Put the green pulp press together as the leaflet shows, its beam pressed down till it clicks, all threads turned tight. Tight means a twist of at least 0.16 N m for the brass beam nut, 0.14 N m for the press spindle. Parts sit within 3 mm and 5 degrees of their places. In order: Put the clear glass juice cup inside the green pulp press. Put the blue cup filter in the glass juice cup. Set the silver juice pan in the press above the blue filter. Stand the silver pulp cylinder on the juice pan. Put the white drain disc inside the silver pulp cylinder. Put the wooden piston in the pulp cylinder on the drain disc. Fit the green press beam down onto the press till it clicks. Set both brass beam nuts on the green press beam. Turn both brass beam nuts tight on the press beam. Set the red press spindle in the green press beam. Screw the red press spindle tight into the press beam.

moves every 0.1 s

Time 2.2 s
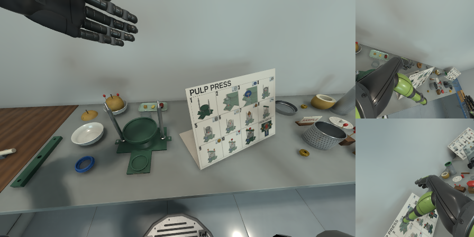C543 R606508285442519579580493560096t515488623i521606624m504606625r487607622l472604602e627573208 L477506311596527498506470405096t515512623i521394624m504394625r487393622l472396602e388549283

R499499501 L499500501
R499497501 L499498501
R499493501e500494500 L499494501e500494500
R499488501e500488499 L499488501e499488500
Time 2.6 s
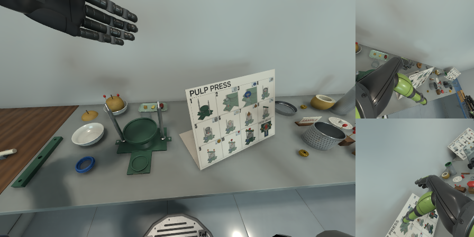C543 R606507285442518579580493560096t515488623i521606624m504606625r487607622l472604602e627574209 L477506311596527498506470405096t515512623i521394624m504394625r487393622l472396602e388550283

R498482501e500483500 L498482501e500483500
R498478501e501479502 L498478501e501479501
R499473501e502475503 L499474500e502476501
R499477500e501478501 L499478500e501478500
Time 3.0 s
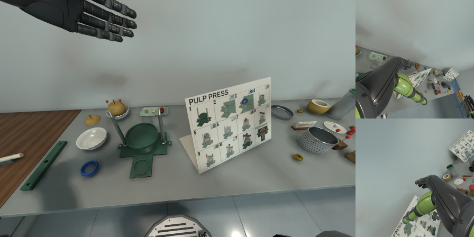C543 R606506285442518579580493560096t515488623i521606624m504606625r487607622l472604602e627572209 L477504311596527498506470405096t515512623i521394624m504394625r487393622l472396602e389549283

R499482500e500483500 L499483501e500483500
R499483500e499484499 L499484501e499484500
R499479501e500480500 L499480500e500480500
R499479501e500480500 L498479500e500480500
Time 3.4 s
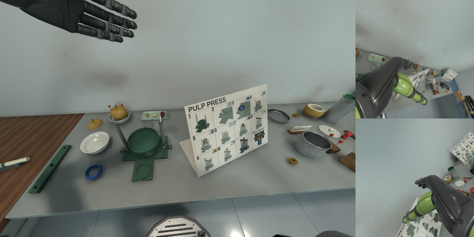C543 R606506285442518579580493560096t515488623i521606624m504606625r487607622l472604602e627573209 L477504311596527498506470405096t515512623i521394624m504394625r487393622l472396602e389549283

R498481501e500482500 L498481501e500481500
R498480500e500481500 L499481501e500481500
R499480500e500481499 L499481501e500481500
R499482500e500483499 L499482500e500482500
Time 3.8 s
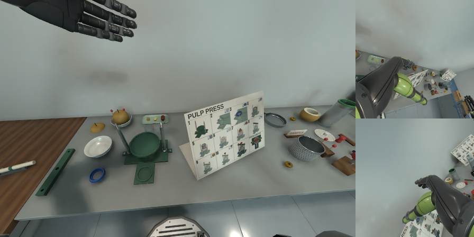C543 R606506285442519579580493560096t515488623i521606624m504606625r487607622l472604602e627572209 L477504311596527498506470405096t515512623i521394624m504394625r487393622l472396602e389549283

R499483500e500484500 L499483500e500483500
R499483500e500484500 L499484500e500484500
R499482501e500483500 L499483500e500483500
R498482501e500483500 L499482500e500483500
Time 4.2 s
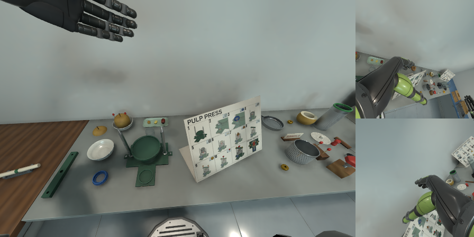C543 R606506285442518579580493560096t515488623i521606624m504606625r487607622l472604602e627571209 L477504311596527498506470405096t515512623i521394624m504394625r487393622l472396602e389548283

R498483500e500484500 L498483500e500484500
R499483500e500484500 L498484500e500485500
R499483500e499484499 L499484500e499485500
R499485500e498485497 L499485500e498484499
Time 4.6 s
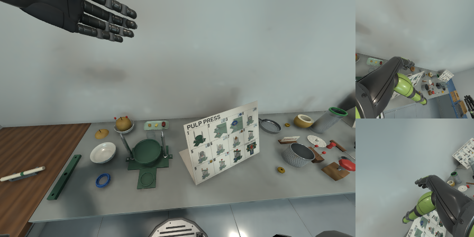C543 R606506285442518579580493560096t515488623i521606624m504606625r487607622l472604602e627573209 L477504311596527498506470405096t515512623i521394624m504394625r487393622l472396602e389549283

R499489500e497489496 L499489500e497488498
R498493500e499494499 L498494500
R498497499e500498500 L498498500
R499499499
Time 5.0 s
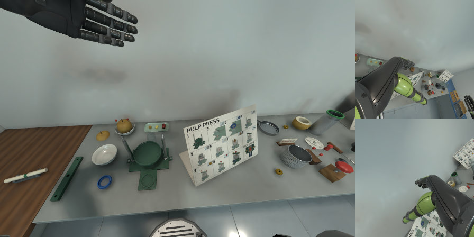C543 R606508285442518579580493560096t515488623i521606624m504606625r487607622l472604602e627573208 L477506311596527498506470405096t515512623i521394624m504394625r487393622l472396602e388549282

hold
hold
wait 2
Li501500500r500513502l500503502
Li502500500m501500500r501546492l502524507
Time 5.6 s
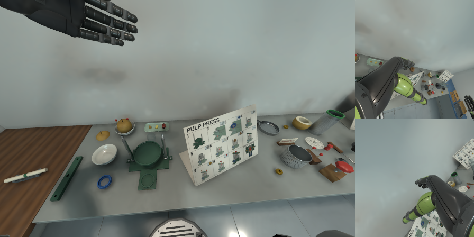C543 R606508285442518579580493560096t515488623i521606624m504606625r487607622l472604602e627573208 L477506311596527498506470405096t515512623i521394624m504394625r487396622l472396603e388549282

Li502500500m502500500r502561468l506556494
Lr502549450l507560465
Lr502521458l504537454
Lr501504479l501508467
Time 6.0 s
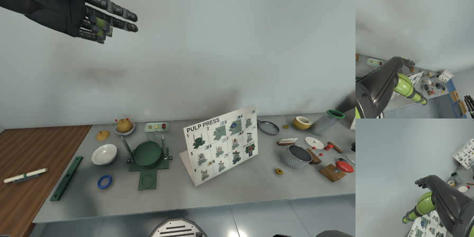C543 R606508285442518579580493560096t515488623i521606624m504606625r487607622l472604602e627573208 L477506311596527498506470405096t515512623i523394624m506394625r490461576l479462575e388549282

Ll500499486
Lr500499495l501499495
Le494495493
Lr500500498e487487483
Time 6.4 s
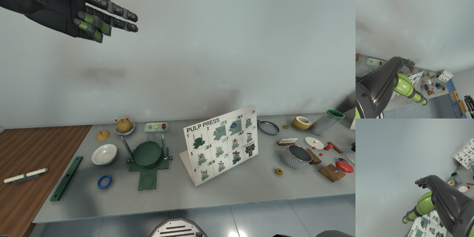C543 R606508285442518579580493560096t515488623i521606624m504606625r487607622l472604602e627573208 L477506311596527498506470405096t515512623i523394624m506394625r490460567l479461560e387548281

Lr500500499l500500499e483485477
Le485485477
Le488483477
Le489483477
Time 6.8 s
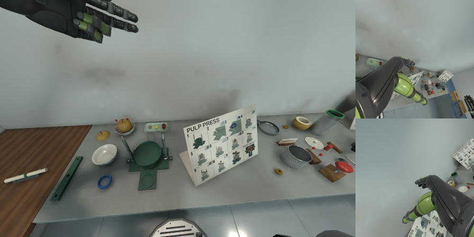C543 R606508285442518579580493560096t515488623i521606624m504606625r487607622l472604602e627573208 L477506311596527497506470405096t515512623i523394624m506394625r490460566l479461559e381541271

Le491484479
Le493484480
L498499500e494485480
Le496486481
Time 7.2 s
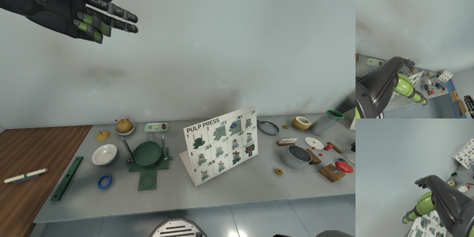C543 R606508285442518579580493560096t515488623i521606624m504606625r487607622l472604602e626573208 L477506311596527497506470405096t515512623i523394624m506394625r490460566l479461559e378535262

Le497486482
Le498487484
hold
hold
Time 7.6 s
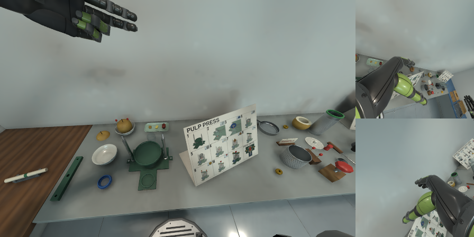C543 R606508285442518579580493560096t515488623i521606624m504606625r487607622l472604602e627573208 L477506311596527497506470405096t515512623i523394624m506394625r490460566l479461559e377530257

hold
L497508506503503502500t500492501i500511501m500508500
L496516510506506504500t500488501i500515501m500512500
L495521514509508505500t500487501m500512500
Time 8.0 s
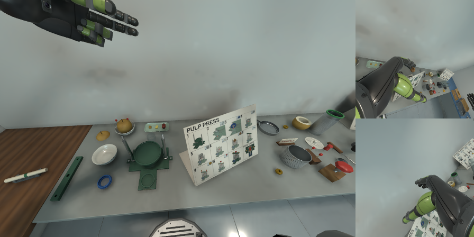C543 R606508285442518579580493560096t515488623i521606624m504606625r487607622l472604602e627573208 L476510313595530494502474403087t515505624i523405626m506401625r490460566l479461559e376532258

L494524516510510506500t500495500m500505500
L494526517511511507500t500496500m500505500e497515506
L494526516512511507500t500492500i500504500r500500499
L494525515512511507500t500498500i501500500
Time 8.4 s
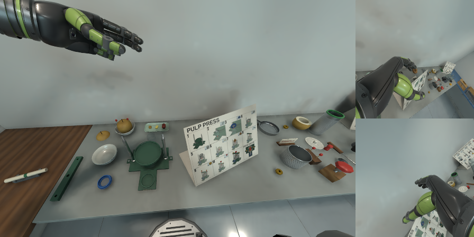C543 R606508285442518579580493560096t515488623i521606624m504606625r487607622l472604602e627573208 L474521320590541485488490401072t515497624i523410625m506409625r490460566l479461559e375539261

L495524515512512507500
L496523515512512508500i500498500
L495524514512512508500
L495523513513512507500
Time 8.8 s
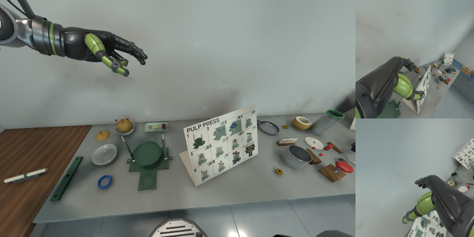C543 R606508285442518579580493560096t515488623i521606624m504606625r487607622l472604602e627573208 L472532326581554478470506405072t515497624i524410625m506410625r490460566l479461559e377545266

L496522513513512507500
L496521513512511508500
L496521512512511508500e506507511
L496520512512512508500e506506510
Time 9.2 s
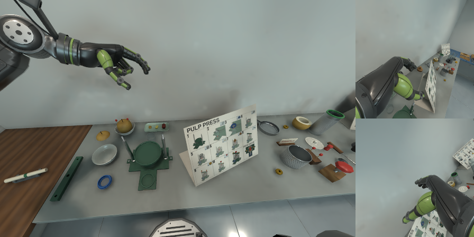C543 R606508285442519579580493560096t515488623i521606624m504606625r487607622l472604602e627573208 L470543332570567475452518414072t515497624i523410625m506410625r490460566l479461559e379550271

L496521512512512508500
L496521511512512507500
L496520511512512507500
L496520511512511508500
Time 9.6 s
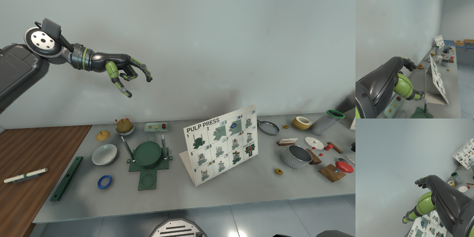C543 R606508285442518579580493560096t515488623i521606624m504606625r487607622l472604602e627573208 L468552337558578477435526429072t515497624i523410625m506410625r490460566l479461559e383554277

L497520511512511508500
L497520510512512507500
L496520510512512507500
L496520510512512508500
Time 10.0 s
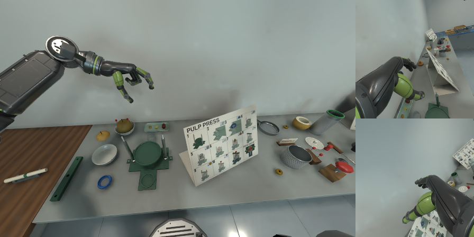C543 R606508285442519579580493560096t515488623i521606624m504606625r487607622l472604602e627573208 L466562342545588483421530447072t515497624i523410625m506410625r490460566l479461559e387557282

L496520510513512508500e508503508
L496521511513511507500e507503507
L496522510512511507500
L495522510512512508500
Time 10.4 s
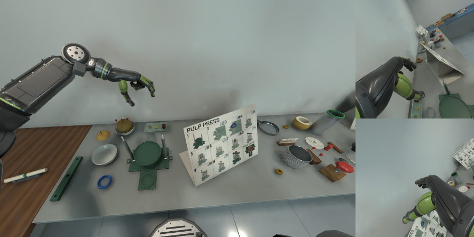C543 R606508285442519579580493560096t515488623i521606624m504606625r487607622l472604602e627573208 L464571348532594493410528468072t515497624i523410625m506410625r490460566l479461559e390559285

L495522511512512508500
L495523511512512507500
L496525511512512507500
L495528512512512508500
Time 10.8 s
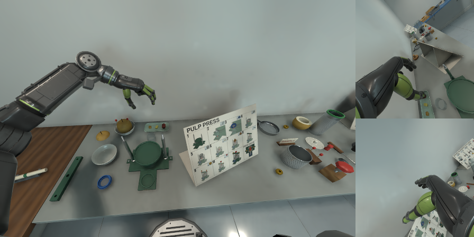C543 R606508285442519579580493560096t515488623i521606624m504606625r487607622l472604602e627573208 L462582353521598506403522490072t515497624i523410625m506410625r490460566l479461559e394562288

L495532512512512508500e507506505
L494536512512511507500
L494540512512511507500
L494545511511511507500
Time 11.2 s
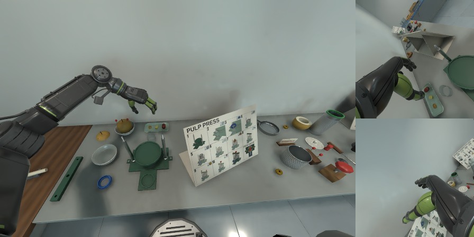C543 R606508285442519579580493560096t515488623i521606624m504606625r487607622l472604602e626573208 L460599360512597521401511510072t515497624i523410625m506410625r490460566l479461559e397567291

L495548510510509506500
L496551508508507505500
L496551506506505503500e506520500
L497550503504503502500e506519500
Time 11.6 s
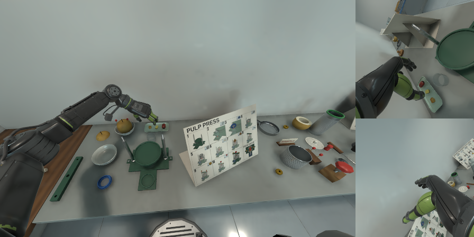C543 R606508285442519579580493560096t515488623i521606624m504606625r487607622l472604602e626573208 L458621365508595531402501522072t515497624i523410625m506410625r490460566l479461559e400577291

L498546501502502501500
L499537499
L499524499
L499512499
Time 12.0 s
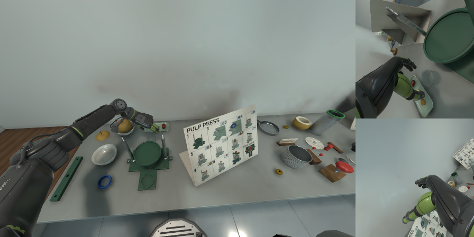C543 R606508285442519579580493560096t515488623i521606624m504606625r487607622l472604602e627573208 L458638365508594532403500524072t515497624i523410625m506410625r490460566l479461559e403584290

hold
hold
L499499499
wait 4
L498498498
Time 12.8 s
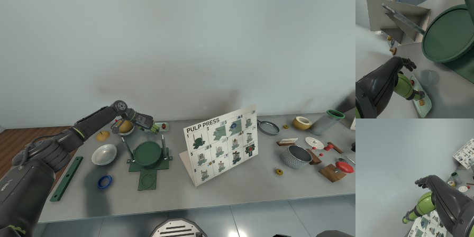C543 R606508285442519579580493560096t515488623i521606624m504606625r487607622l472604602e626573208 L458639365508594532403500524072t515497624i523410625m506410625r490460566l479461559e404585290

hold
hold
hold
L501509495501500500500
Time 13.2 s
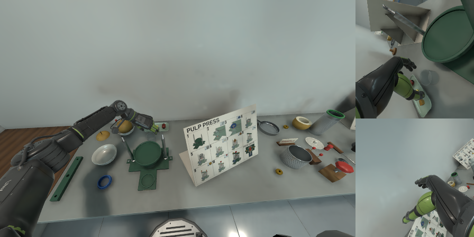C543 R606508285442518579580493560096t515488623i521606624m504606625r487607622l472604602e626573208 L458639365508594532403500524072t515497624i523410625m506410625r490460566l479461559e403584290

L502520493
L501524494
L501522497
L500520499
